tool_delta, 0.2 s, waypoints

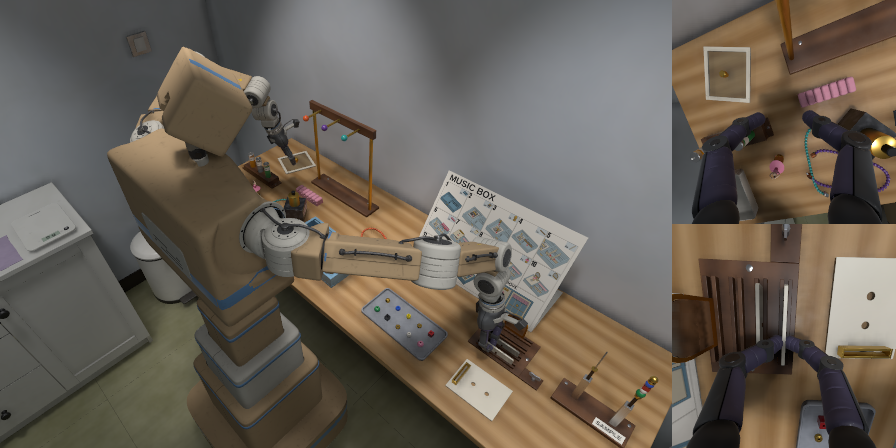R 371 1035 620, 15 98 -15, -71 0 -70, 0, tips 0 -8 145, 0 7 146. L -205 917 1338, 22 95 23, 47 11 -88, 44, tips 0 30 146, 0 -30 146. Base. Camera 1069, -3 69 73, 100 4 0

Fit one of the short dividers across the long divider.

R502500490500500500501t500517490i500473484 L500500500500500500499t500500500i500500500 B500500500
